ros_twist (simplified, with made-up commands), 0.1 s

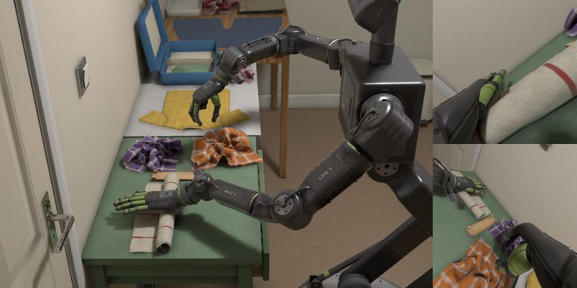R 517 -225 934, 1 0 -100, 94 34 1, 35, tips 15 22 124, 24 71 125, 6 72 125, -10 40 66, -21 39 60. L 687 88 760, 46 1 -89, -89 0 -46, 30, tips 57 -104 74, 27 -143 97, 4 -153 102, -18 -145 97, -40 -123 85. Base. Camera 398 1498 1828, 4 -87 -50, -100 -3 -3

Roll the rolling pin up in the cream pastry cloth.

right_twist: {linear: {x: 0.000, y: 0.000, z: 0.000}, angular: {x: 0.00, y: 0.00, z: 0.00}}
right_gripper: {position: 0.034}
right_thumb: {thumb_x: 0.000, thumb_y: 0.000, thumb_z: 0.000}
right_index: {index_x: 0.000, index_y: 0.000, index_z: 0.000}
right_middle: {middle_x: 0.000, middle_y: 0.000, middle_z: 0.000}
right_ring: {ring_x: 0.000, ring_y: 0.000, ring_z: 0.000}
right_little: {little_x: 0.000, little_y: 0.000, little_z: 0.000}
left_twist: {linear: {x: -0.033, y: -0.006, z: 0.087}, angular: {x: 0.00, y: 0.00, z: 0.00}}
left_gripper: {position: 0.029}
left_thumb: {thumb_x: 0.018, thumb_y: 0.003, thumb_z: 0.009}
left_index: {index_x: 0.000, index_y: 0.000, index_z: 0.000}
left_middle: {middle_x: 0.000, middle_y: 0.000, middle_z: 0.000}
left_ring: {ring_x: 0.000, ring_y: 0.000, ring_z: 0.000}
left_little: {little_x: 0.000, little_y: 0.000, little_z: 0.000}
cmd_vel: {linear: {x: 0.000, y: 0.000}, angular: {z: 0.00}}
